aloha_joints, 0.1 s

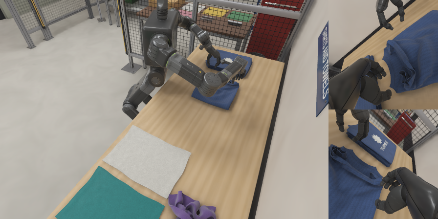R joints 72 26 -83 86 82 -51 -15, 495 5 918, 1 0 -100, 32 95 1, 37, tips 15 21 125, 21 73 126, 4 73 125, -13 73 122, -28 75 109. L joints 31 60 -54 137 29 -74 56, 348 192 903, 0 0 -100, -97 23 0, 37, tips 15 -21 124, 21 -72 125, 4 -73 125, -13 -73 121, -28 -75 109. Torso joints 342. Base. Camera 224 -1159 1761, -13 68 -72, 98 18 0
[0.544, 1.051, -0.945, 2.399, 0.501, -1.297, 0.973, 0.38, 0.015, -0.021, 0.124, 0.021, -0.072, 0.125, 0.004, -0.073, 0.125, -0.013, -0.073, 0.121, -0.028, -0.075, 0.109, 1.261, 0.455, -1.444, 1.500, 1.439, -0.896, -0.267, 0.39, 0.015, 0.021, 0.125, 0.021, 0.073, 0.126, 0.004, 0.073, 0.125, -0.013, 0.073, 0.122, -0.028, 0.075, 0.109, 0.342, 0.000, 0.000, 0.000]

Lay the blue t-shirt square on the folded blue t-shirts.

[0.542, 1.037, -0.946, 2.403, 0.488, -1.320, 0.991, 0.39, 0.015, -0.020, 0.124, 0.021, -0.072, 0.125, 0.004, -0.074, 0.126, -0.013, -0.073, 0.121, -0.028, -0.075, 0.109, 1.263, 0.449, -1.445, 1.492, 1.442, -0.903, -0.269, 0.38, 0.015, 0.020, 0.125, 0.021, 0.073, 0.126, 0.004, 0.073, 0.126, -0.013, 0.073, 0.122, -0.028, 0.075, 0.109, 0.342, 0.000, 0.000, 0.001]
